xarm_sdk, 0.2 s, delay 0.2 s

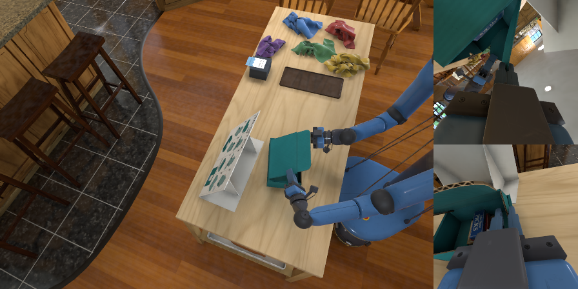R 587 -58 121, 96 -9 -28, -11 -99 -5, 14. L 634 141 149, 15 -97 -19, 65 -5 76, 5. Base. Camera 844 652 1296, 10 -48 -87, -99 -9 -7
right.set_servo_cartesian([587.3, -57.7, 120.8, -169.1, -73.5, -16.6])
right.set_gripper_position(125)
left.set_servo_cartesian([634.3, 140.7, 148.6, 103.9, 38.3, 17.5])
left.set_gripper_position(43)
base.move(0.0, 0.0, 0.0)

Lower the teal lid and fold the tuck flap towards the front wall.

right.set_servo_cartesian([530.1, -87.7, 149.5, -186.2, -71.4, 0.3])
right.set_gripper_position(124)
left.set_servo_cartesian([634.4, 140.2, 145.6, 103.6, 39.1, 17.7])
left.set_gripper_position(11)
base.move(0.0, -0.1, 0.0)
